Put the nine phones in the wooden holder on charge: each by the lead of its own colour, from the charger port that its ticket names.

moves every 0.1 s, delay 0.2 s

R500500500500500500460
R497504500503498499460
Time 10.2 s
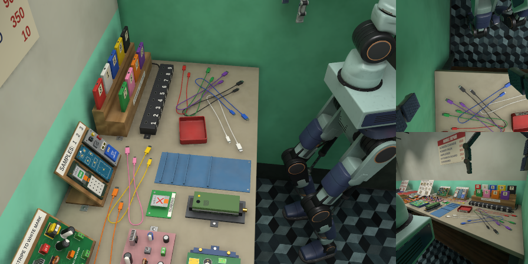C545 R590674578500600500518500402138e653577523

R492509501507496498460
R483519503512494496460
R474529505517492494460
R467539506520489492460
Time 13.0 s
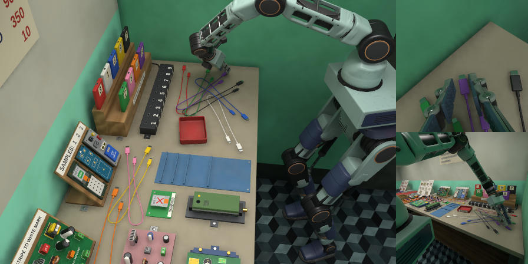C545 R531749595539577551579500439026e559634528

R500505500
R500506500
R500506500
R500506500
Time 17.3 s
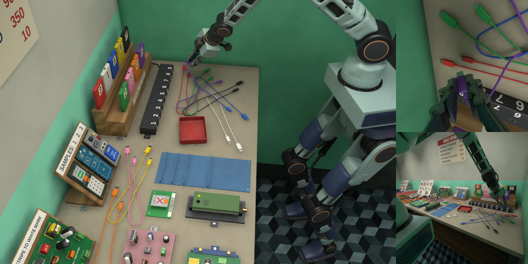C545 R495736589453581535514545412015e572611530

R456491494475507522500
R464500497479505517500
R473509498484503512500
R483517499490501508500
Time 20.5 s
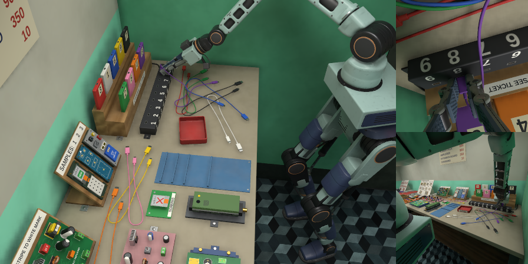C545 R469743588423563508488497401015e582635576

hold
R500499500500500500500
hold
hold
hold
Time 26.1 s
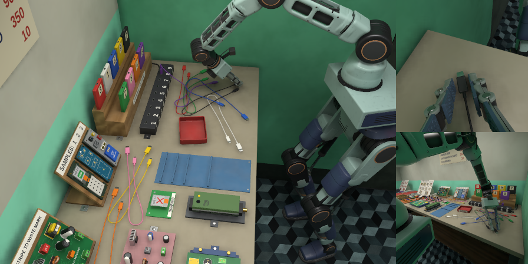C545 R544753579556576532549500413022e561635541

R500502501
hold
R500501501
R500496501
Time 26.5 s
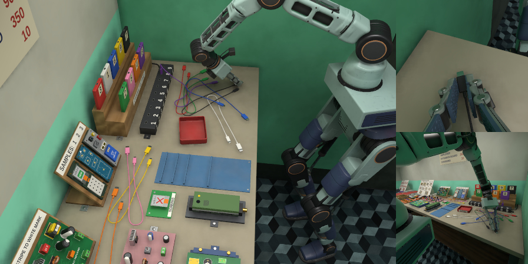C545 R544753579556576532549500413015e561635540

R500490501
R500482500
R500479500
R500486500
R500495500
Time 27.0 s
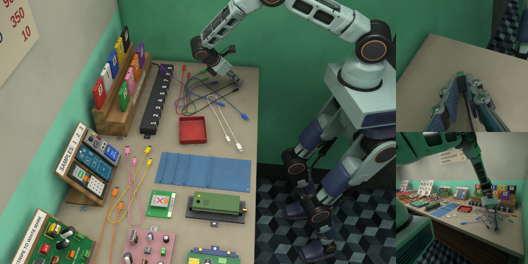C545 R544751579556576532550500413015e562632540

hold
hold
hold
R499490500500500502500
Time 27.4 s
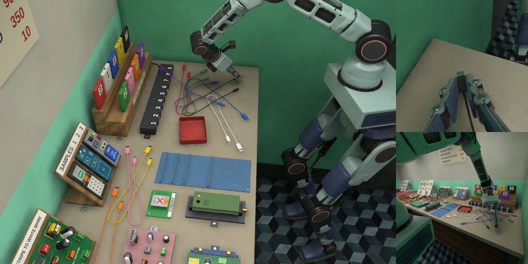C545 R544746579556576532550500413015e564629540

R496479500500501505500
R486475501501502512500
R474478501503504518500
R460482500504505524500
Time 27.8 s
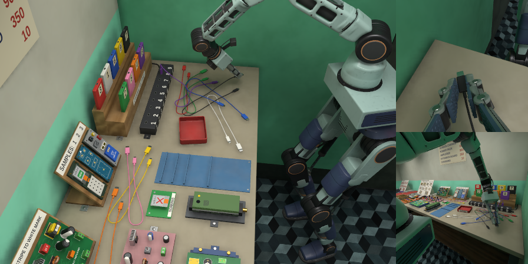C545 R543741579554578532549502413015e566625539

R450486500503506529500
R446488499502506532500
R445489499501506533500
R447490497499505532500
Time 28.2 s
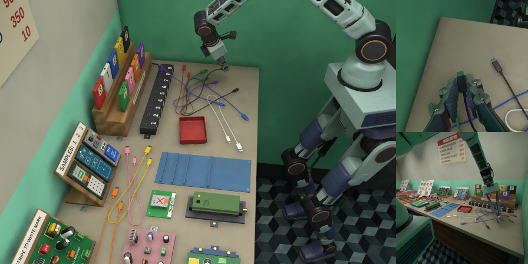C545 R528733579527590534539522410015e572613537

R448489496497505532500
R447487495495505532500
R447485495492504532500
R448484495489504531500
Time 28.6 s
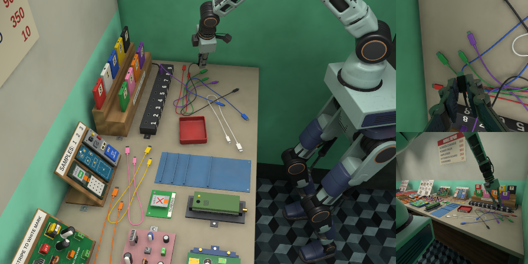C545 R505729579486593533516535408015e578606535

R448483496486504530500
R451486497485503527500
R458493499486502523500
R469504499488501519500
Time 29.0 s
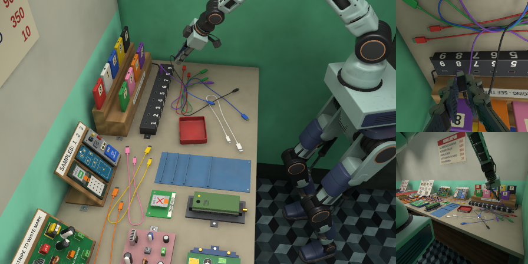C545 R482722577448582522495523403015e580605541

R480517498490501514500
R491529499493500509500
R498538499496500506500e487527513
R502535499e487521504
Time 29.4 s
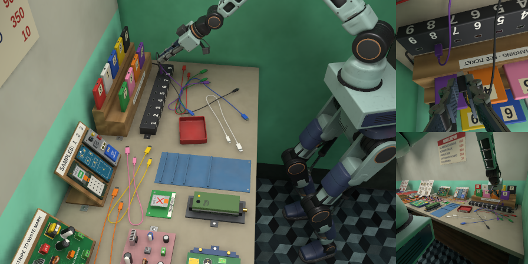C545 R468722577427568511488504401015e581614556

R503526498e490515501
R502513499
R501505500
hold
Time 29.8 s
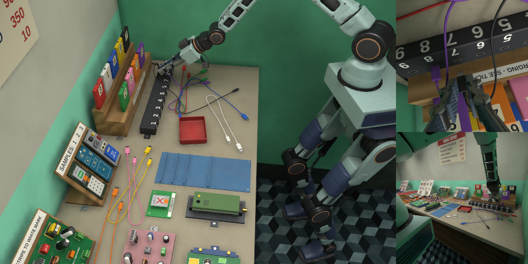C545 R468736576423564509488500401015e576623560

hold
R500505501499500500500
R499509501
R499509501499500499500
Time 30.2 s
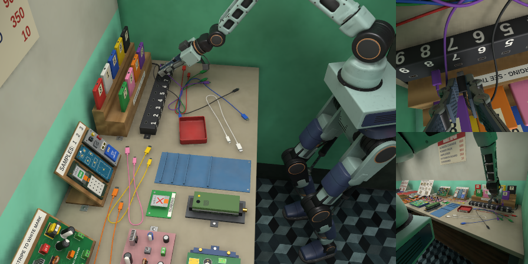C545 R468737576424564509488500401015e576624560

R500505500
R500504500
R500504500
R500506500
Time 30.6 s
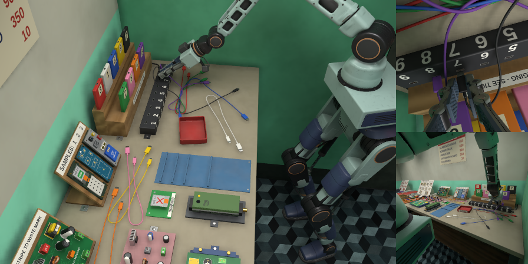C545 R468740577424565508488498401015e575627562

R500508500
R500512500
R501514500
R502515500
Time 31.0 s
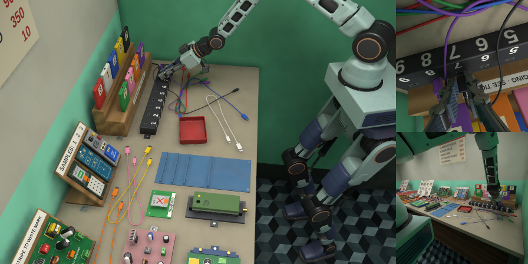C545 R468741577424564508488499401015e574628562

R502518500
R502518500
R502516500
hold
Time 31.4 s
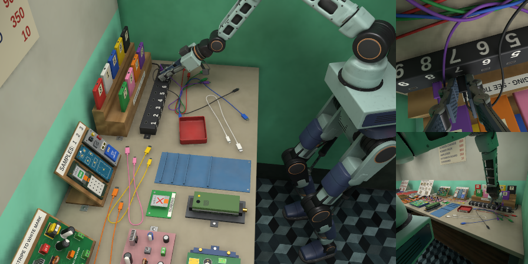C545 R468743577423563508488499401015e573630562

hold
R502511501499500496500
R502507501
R501504501
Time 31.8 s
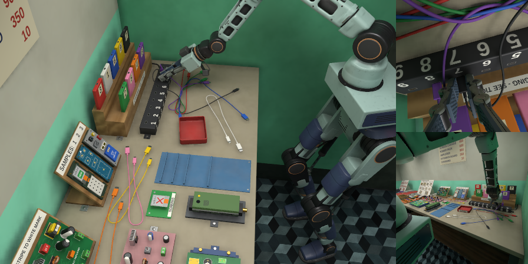C545 R468743577422562508488499401015e573630562

R501501501
R501500501
R501499501
hold
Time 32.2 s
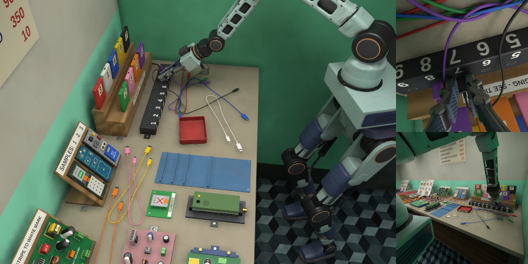C545 R467743577424564508488499401015e574629562

hold
R501499501500500500510
hold
hold
hold
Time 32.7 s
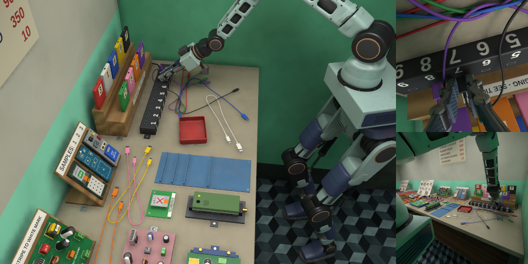C545 R467743577424564508489498401015e574629562

R504496499
R512487499
R522475500502501497500
R530464501505502492500
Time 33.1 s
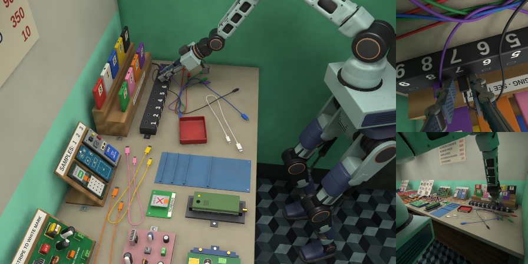C545 R468742577424565508488498401025e575628562

R534459502508502486497
R537459505510502480500
R537462506507500478494
R537464506501496480500
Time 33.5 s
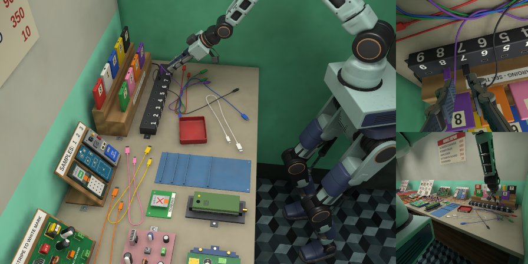C545 R480729577432572514487507401025e581610553

R533470509496495485500
R523476511495496490500
R512486507496497494500
R504494503
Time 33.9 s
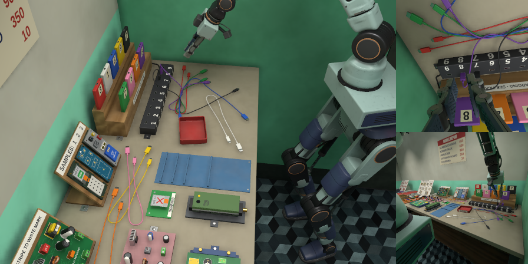C545 R496714579453587514494513401019e594598551

hold
hold
hold
B504501500
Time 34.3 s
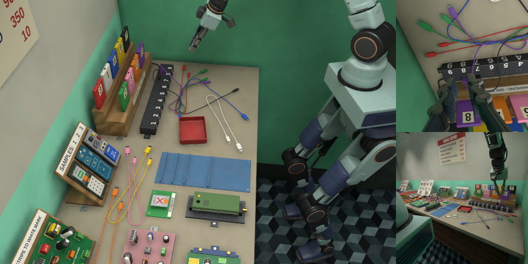C545 R499710581457590510497510401019e599597555

B515506500
B530511500
B543516500
B548517500
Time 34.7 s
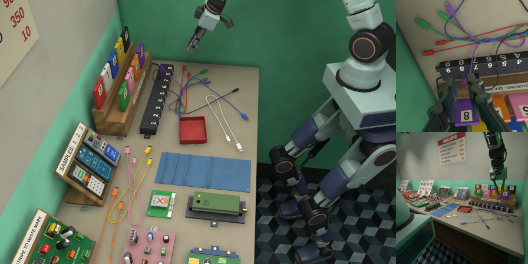C545 R496710579456589510497509400019e596597554

B545517500
B536513500
B521508500
hold
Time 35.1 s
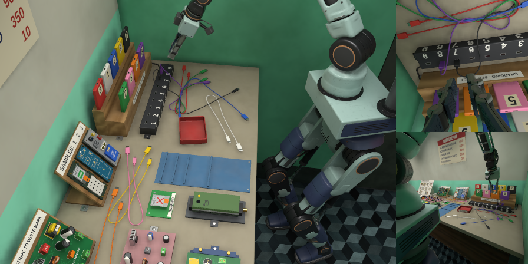C545 R477710568457590510497510401019e579597544

hold
hold
hold
hold
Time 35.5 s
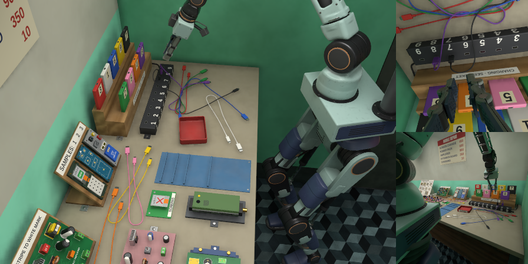C545 R474710567457590510497510401019e573597540

hold
R504502502501499496500
R510504503502498491500
R518509506503497485500
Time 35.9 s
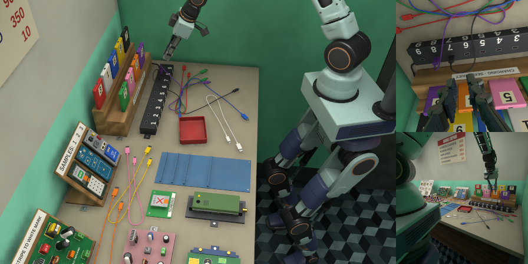C545 R474710567457590510497510401019e574597541

R528514510504497480504
R537520513504495475500
R543525514504493472507
R543530515502493471500
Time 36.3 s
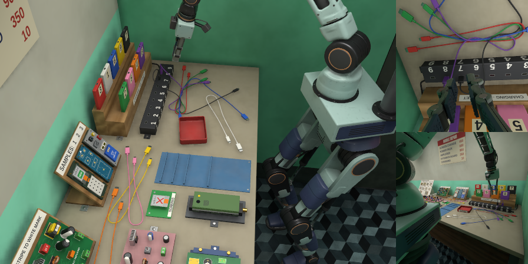C545 R482714569475596512503513401019e570599540

R540534514501493471500
R534536515500495470500
R528537514499497472500
R521538511499498477500
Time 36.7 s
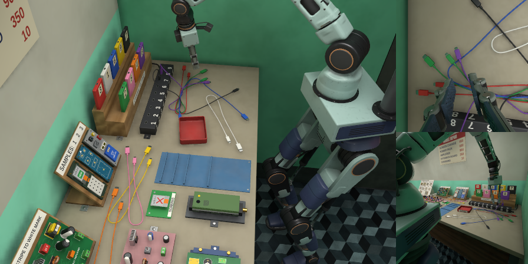C545 R502728576521597514521510403026e559610542

R515537508499498482500
R508530504500499490500
R503523501500500496500
R501511500
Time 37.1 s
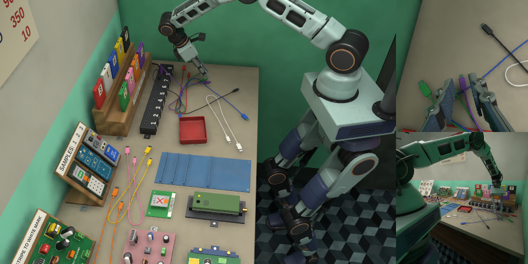C545 R510744580550586513525500403026e545634545

R500504500
hold
hold
R501500501500500501493
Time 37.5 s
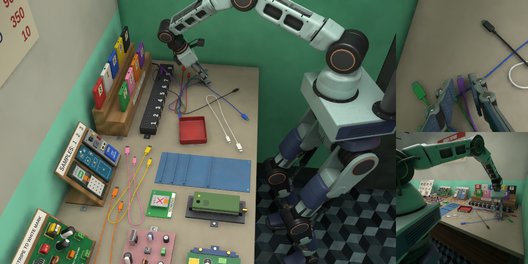C545 R510748581551585513525500403026e543640545

R503500502
R505500502
R505501502500499500500
R505500502
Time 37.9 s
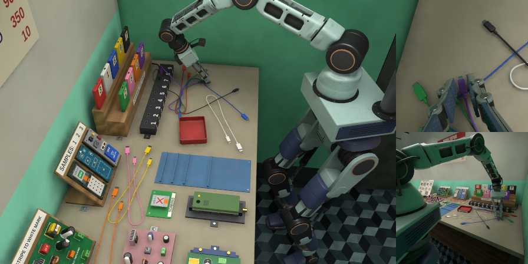C545 R511748581550586513525500403019e543639546

R505500502
R505500503
R505501503
R506501502
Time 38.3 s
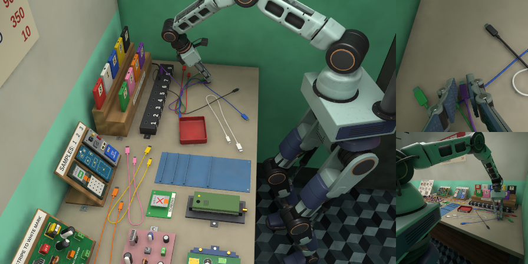C545 R513748582550586513526500403019e544637546

R506500502
R504501502
R503504502e503500504
R503505501e502501503
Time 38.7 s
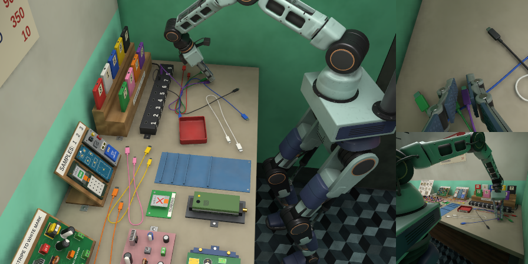C545 R516749583550586513526500403019e545636547

R502505500e501502502
R500506499
R499506500
R500506500
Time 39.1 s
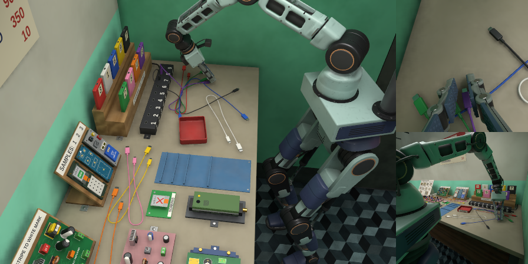C545 R517751583550586513526500403019e546637548

R500505500
R500506500
R500506500
R500500500
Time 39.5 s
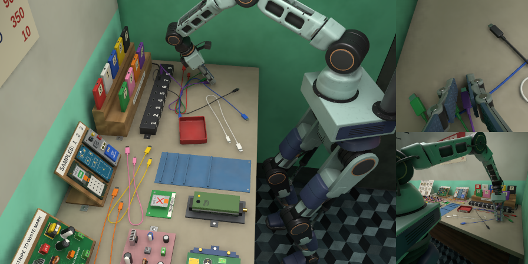C545 R517753583550585513526500403019e545639548

hold
hold
hold
hold
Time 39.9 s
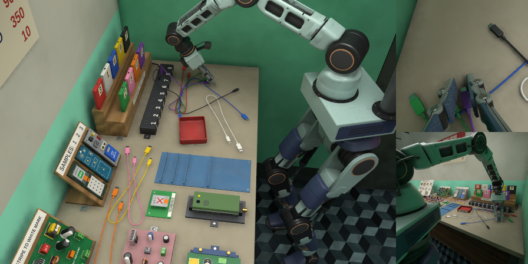C545 R516753583550585513526500403019e545639548

hold
R498500500501499500500
R496499499
R493499498
R491500498
R490501497
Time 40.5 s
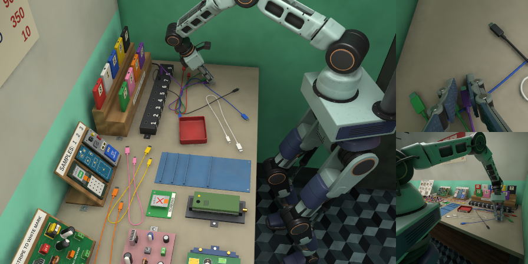C545 R516753583550585515527501404019e545639548

R490501497
R492500497
R495500498
R498500499
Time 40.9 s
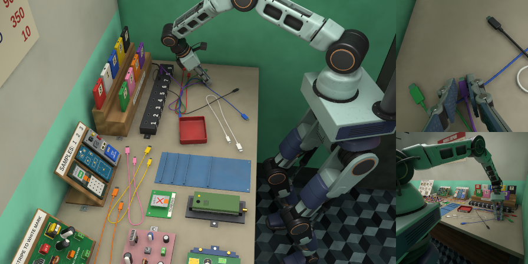C545 R512753582550585514527501404019e543642547

hold
hold
hold
hold
R500502500
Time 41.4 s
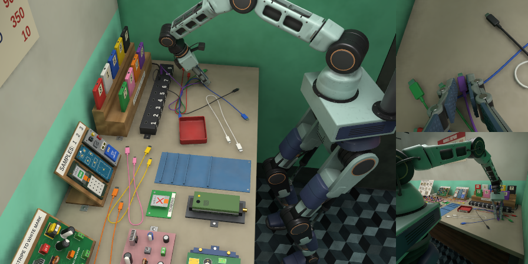C545 R510753581550585514527501404019e542642546

R500503500500500500481
hold
hold
R500502501
